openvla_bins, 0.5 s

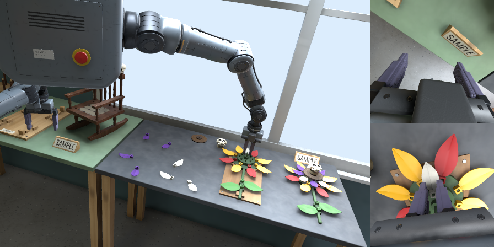R 309 137 1354, -13 88 45, 95 24 -20, 19. L -616 13 1178, -13 89 45, 98 3 21, 94. Base. Camera 739, 13 -89 -45

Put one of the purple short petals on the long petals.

95 115 107 128 127 127 73 128 128 128 128 128 128 255 128 128 128
